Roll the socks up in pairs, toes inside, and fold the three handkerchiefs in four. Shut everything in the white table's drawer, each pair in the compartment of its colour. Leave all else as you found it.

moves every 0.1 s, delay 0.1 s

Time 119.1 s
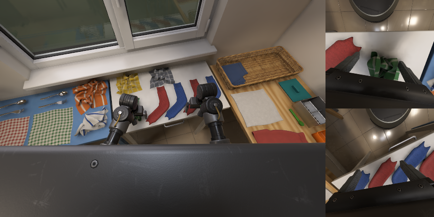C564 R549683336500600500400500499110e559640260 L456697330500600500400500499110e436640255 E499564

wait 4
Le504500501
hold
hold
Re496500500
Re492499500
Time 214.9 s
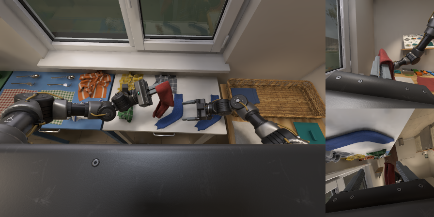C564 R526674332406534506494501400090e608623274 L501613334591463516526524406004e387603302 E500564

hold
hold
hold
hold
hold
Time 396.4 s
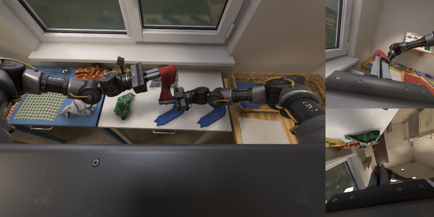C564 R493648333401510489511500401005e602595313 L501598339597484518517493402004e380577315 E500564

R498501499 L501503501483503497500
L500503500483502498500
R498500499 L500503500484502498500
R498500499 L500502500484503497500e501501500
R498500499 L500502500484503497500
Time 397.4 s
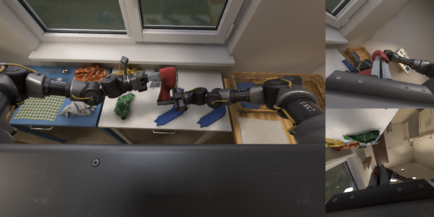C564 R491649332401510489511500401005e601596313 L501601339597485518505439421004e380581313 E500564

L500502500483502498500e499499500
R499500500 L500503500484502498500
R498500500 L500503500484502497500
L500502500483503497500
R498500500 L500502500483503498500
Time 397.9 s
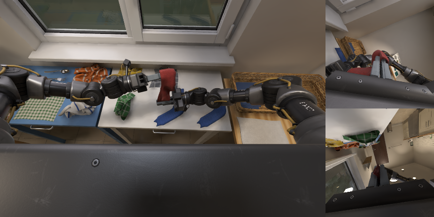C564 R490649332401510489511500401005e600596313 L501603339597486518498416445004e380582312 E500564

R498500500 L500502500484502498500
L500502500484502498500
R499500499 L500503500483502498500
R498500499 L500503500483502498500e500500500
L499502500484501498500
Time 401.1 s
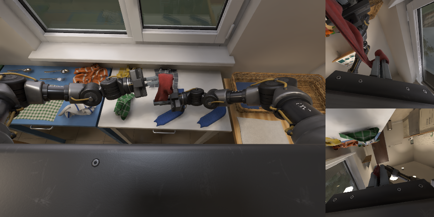C564 R486648332401507489511500401005e598598313 L500609339598493518481444581004e377585308 E500564

R498500500 L500502500484501498500
R498500499 L499502500484502498500
L499502500483502497500
R498499499500499501500 L499502500483501497500e500500500
L500502500484500498500
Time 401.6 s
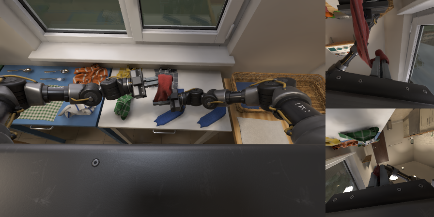C564 R485647331401507489511500401005e598598313 L499610339598494518481472594004e377587306 E500564

R498500500 L500501500484500498500
R498500499 L499502500483501498500
R498499499 L499502500483501498500
R498499499 L499502500484500498500
R498500499 L499502500484500498500
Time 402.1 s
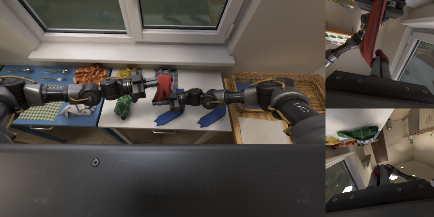C564 R484647331401506489511500401005e597599313 L499612339598496518482503598004e376587306 E500564

R498500499500500501500 L499501500483501498500
R498500500 L499501500483501498500
R497500500 L499502499483500498500e500499500
L499502499483500498500
R498500499 L498502500484501498500
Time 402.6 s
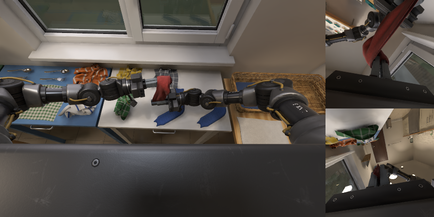C564 R483647331401505489511500401005e596599313 L498613339598499519483533593004e375588305 E500564

L498502500484501498500
R498500500500500500500 L499502500483500498500
R498500500 L499502500483499498500
R498500500 L499502500484500497500
R498501500500500501500 L498502500484500497500
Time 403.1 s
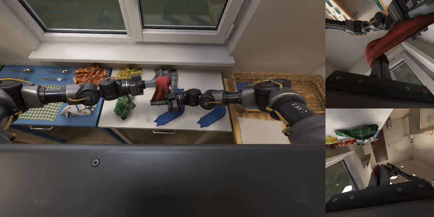C564 R482647331401505489511500401005e595600313 L497614339598501518485560579004e375588304 E500564

R498501500 L498502500483500498500
L498502500483499498500e499498500
R499500500 L499502500483499498500
R498500500 L499502500483500498500
L499502500484500498500
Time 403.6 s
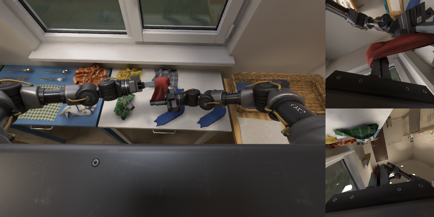C564 R482647331401504489511500401005e594600313 L496616339598503519487582556004e374589303 E500564

R498501500 L498502500484500498500
R498501500 L498502500483499498500
R498500500500500501500 L498502500484499498500
L499501499487500498500
L500501500491500499500
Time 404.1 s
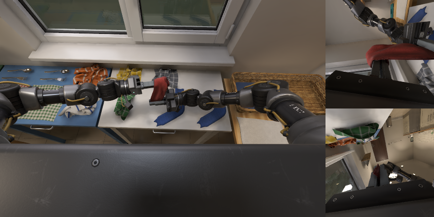C564 R481647331401503489511500401005e594601313 L495617339598504518490594532004e373589302 E500564

hold
R499501499 L500500500
hold
hold
hold
L500499500499500500500
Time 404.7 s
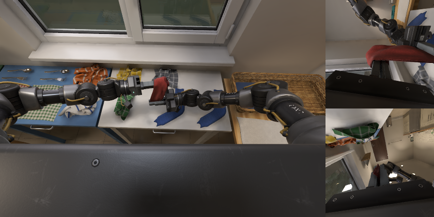C564 R481647331401503489511500401005e593601313 L495618339598505518490596525004e373590301 E500564

hold
hold
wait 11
R500502503504499500500 L500502500497500500500
R499503508509499500500 L500504500495500500500
R498504512513500500500 L500507500493499500500
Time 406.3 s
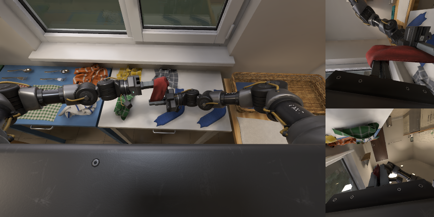C564 R480647332401503489511502401005e593601313 L495618339598506518490597523004e373589301 E500564

R497505513515500501500 L500508501491499501500
R497505514517499501500 L500509501490499501500
R498505513517499501500e486497507 L500509500490499501500
R498505513517499501500 L500509500490499501500
R497504512518500501500 L499509500490500501500e501498503
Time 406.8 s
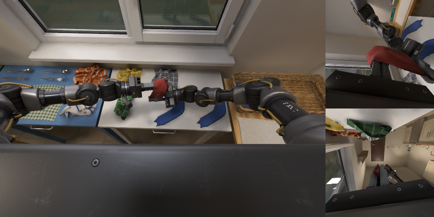C564 R479649338401504489512527404005e587601315 L495622339598509518489599509004e374591301 E500564

R498504511518500501500 L499510500491499501500
R498504510517499501500 L499510500491499501500
R498503510517498501500 L500509500491499501500
R497503509517497501500 L499509501492498501500
R498503509517497500500 L499510501493498501500
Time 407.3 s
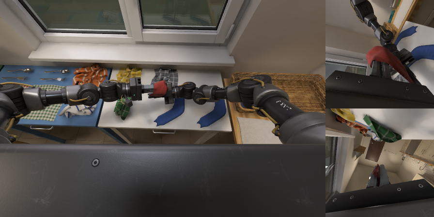C564 R478651344401506488513558420005e581600317 L495627339597514517487599490004e374591302 E500564

R498503509517497500500 L499510500492498501500
R498503508517497501500 L499509500492498501500
R498503508517497501500 L499509500492498501500
R497503507516497501500 L499509500492499500500
R498503507517498501500 L498510500492499500500
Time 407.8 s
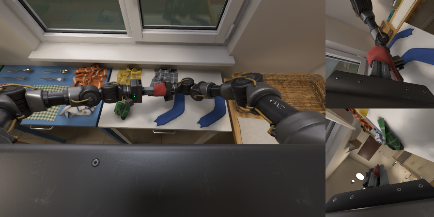C564 R477653349402509484516580443005e575600319 L494633340596519519486596476004e375592301 E500564

R498503506517498501500 L499510500493498501500
R499503506517497500500 L499510500493498501500
R499503505517497500500 L499510500492498501500
R499503505517497501500 L499509499492498501500e502500502
R500503504517497501500 L500510500492498501500
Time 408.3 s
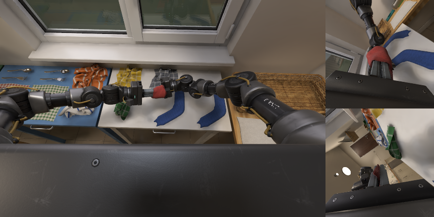C564 R476654352402512482517593469005e570600320 L493638340596522519486592464004e376594300 E500564

R500503503517496501500 L500510500491498500500
R500503503517496501500 L500509500490497500500
R500503503517496501500 L499509499490497500500
R501503503516496501500e489502498 L499510499491497500500
R500503503516496501500 L500511499491497500500
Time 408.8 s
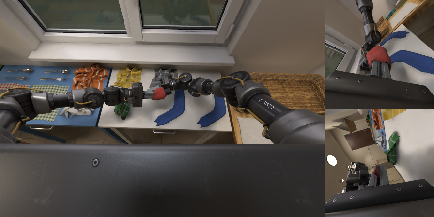C564 R476656354404517480517599503005e566600320 L493643341595526519487584448004e377596300 E500564

R500503502517496501500 L500510499490497500500e502515489
R501503503517496501500 L500510499490497500500e502524481
R501503503517496501500 L499511499490497500500e505526478
R501503502517496501500 L499511499490497500500e507525478
R501504502517496501500 L500511498490497500500e509524480
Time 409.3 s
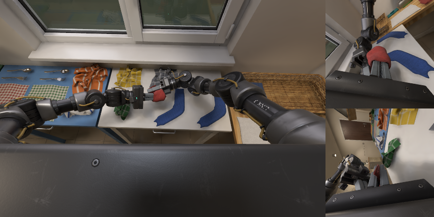C564 R477658355405522478513593534005e562600319 L492649341593529520491575434004e379604294 E500564

R502504502517495501500 L500512498490497500500e511524481
R502504502517495502500 L500511498490498499500e513523481
R502505502517495501500 L500512498490497499500e515523482
R501505501516495501500 L501512498490497499500e516522482
R502505501516494501500 L500513497489496499500e518521482
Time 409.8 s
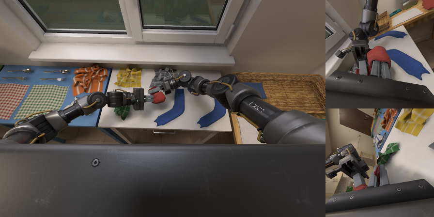C564 R477660355406526477507580559005e558602318 L492654341593531520495564423004e385617284 E500564

R502506500516493501500 L500513497488496499500e519520483
R503506501517493501500 L501513497488497498500e520519485
R503507501517494501500 L501514497489497498500e521517486
R503508501516494501500 L501515496489497499500e521515487
R504509501516494500500 L501516495488497499500e520513488
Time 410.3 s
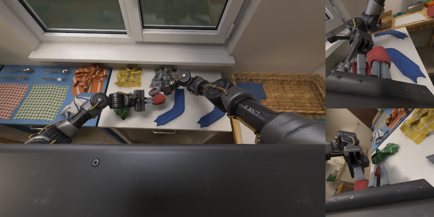C564 R478664354409532474497557582005e555605316 L492661342592532522504548412004e395626276 E500564

R504509501517494500500 L500517495488496499500e520512490
R504510501517493501505 L500518495487496498500e521511491
R504511501516492502500 L500521495486496498500e522510492
R504512502516492502500 L500523495485496498500e521508495
R504514502515492502500 L500524494485496498500e520507497
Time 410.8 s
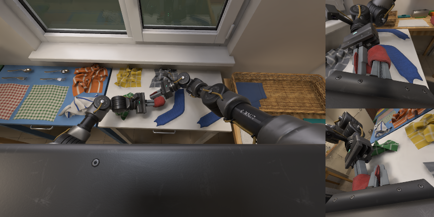C564 R479670353411538473484532594005e551608312 L492669343592533523513529405004e406633271 E500564

R504512503512494501500 L500520494488497498500e515505498
R503508504509496500500 L500516494491499499500e510503499
R503503504506498500500 L500510493494500500500e505501500
L500507493
hold
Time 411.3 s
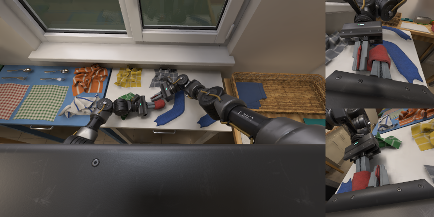C564 R480677351413540471474514596005e549610310 L492676343592532523519513403004e414635271 E500564

hold
hold
hold
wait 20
R502496510502500499513
R502495516503501499520
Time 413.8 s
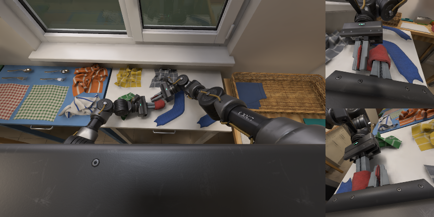C564 R480677351413540471474514596005e549610310 L492677343592532523520513403004e414635271 E500564

R502494521504501498500
R502495520503499497521
R500495513503499494500e510480518
R501492506504500492507e530470528
R507490501504500491500e535456534
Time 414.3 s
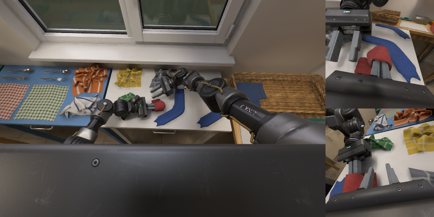C564 R481674360416548473475509596041e548604315 L493678341592534521519511402004e414635271 E500564

R511487500504501490507
R513487499505501489500
R513487499506500489505
R512491498505500488500
R512494498504500488504
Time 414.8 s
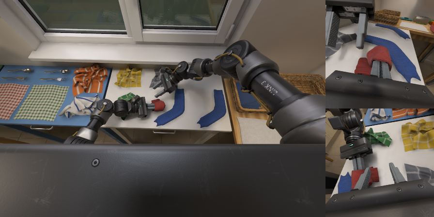C564 R486668360425563479477505597053e561578331 L492678341592534521519511402004e413635271 E500564

R512497495504500488500
R511498493505500487503
R510498489505499487500
R510498486504499487504e498478504
R510499484503500488500e501481502
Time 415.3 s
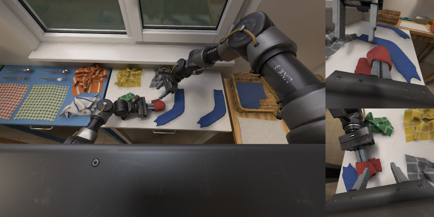C564 R492666356444581486477501597064e561561335 L492678341592534521519511402004e413635271 E500564

R510499484503500489503e499486502
R510500484504500490500e500487501
R509500484504500490500e499491501
R506500486503500492500e498495501
R504500490501499494500e499498500
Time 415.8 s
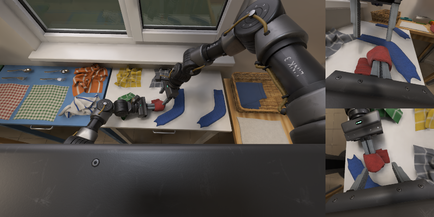C564 R497666348459591491478499598067e562554336 L492678341592534521518511402004e413635271 E500564

R502500495
R501500498500500499500
hold
R500500500
R500500500500500500506
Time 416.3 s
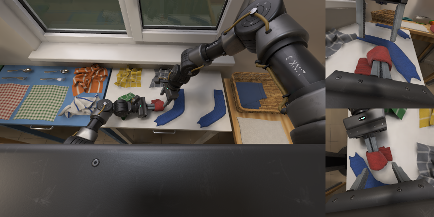C564 R498666346464593492477499597067e561553336 L492678341592534521519511402004e413635271 E500564

R500503498
R499506496500500499510e502508499
R498510494e501514499
R498512493500500499508e503517498
R498514493500500499500e502520498
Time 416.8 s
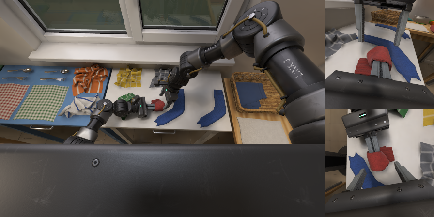C564 R498669344465593492477500597088e562556336 L492678341592534521519511402004e413635271 E500564

R498515495500500498500e501522497
R497516497e500522496
R496515499500500500493e501522495
R496515499e501522495
R496515499500500500481e501523494
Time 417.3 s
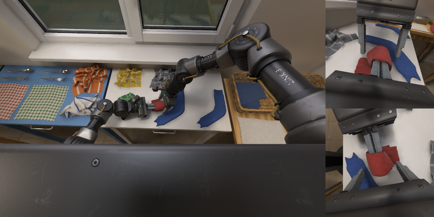C564 R496677342466594492477500597089e563568334 L492678341592534521519511402004e413635271 E500564

R496512500
R497509500
R498505500
hold
hold
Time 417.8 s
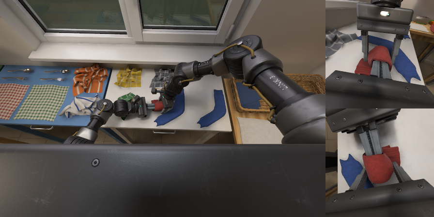C564 R495683342467594492477500597070e562575332 L492678341592534521519511402004e413635271 E500564

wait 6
R500500500500500500494
hold
hold
hold
R500500499500500500494
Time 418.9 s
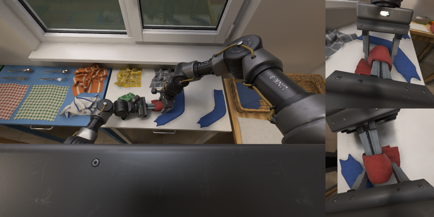C564 R494682342467594492477500597064e561575332 L492678341592534521519511402004e413635271 E500564

hold
R500500500500500500494
hold
R500500500500500500494
hold
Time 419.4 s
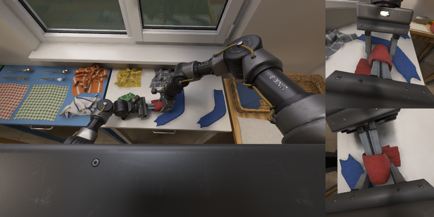C564 R494683342467594492477500597047e561575332 L492678341592534521519511402004e413635271 E500564

R500500500500500500494
hold
R500500500500500500494
hold
R500499500501500500494
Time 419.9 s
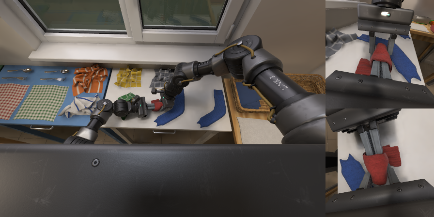C564 R495683342467594492477500597035e561575332 L492678341592534522519511402004e413635271 E500564

hold
R500500501500500500494
R499500501
R499499501500500500494 L501500499
R499499501
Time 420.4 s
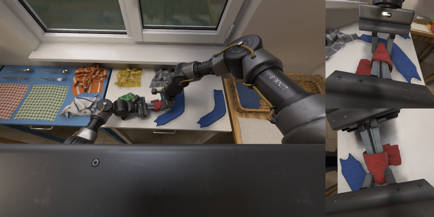C564 R495683342467594492477500597021e562575332 L492678341592534522519511402004e413635271 E500564

R498499501500501501494
hold
R498499501500500500494
hold
hold
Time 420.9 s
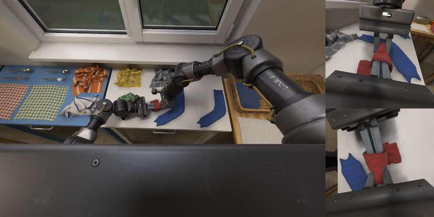C564 R495683342467594492477500597016e562575332 L492677341592534522519511402004e413635271 E500564

hold
R498499501500501501494
hold
hold
L502501498499501500510
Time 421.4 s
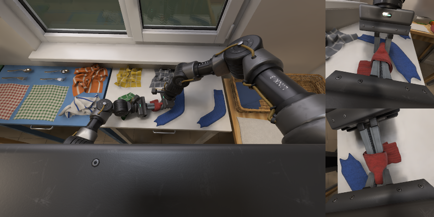C564 R495683342467594492477500597015e562575332 L492677342592534522519511402004e413635271 E500564

R498499501500500500494 L502501498499501500505
R498499501500500500504
R498499501500500501504
hold
L502500498
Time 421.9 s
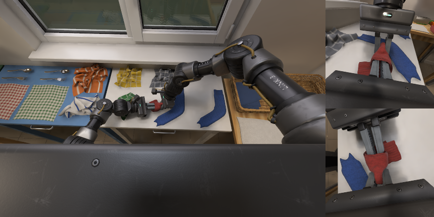C564 R495683342467594492477500597014e562575332 L492677342592534521519511402006e413635271 E500564

L500500498e504502498
L499500498500500500500e505502496
L497499497e503502496
L496498497
L495498496
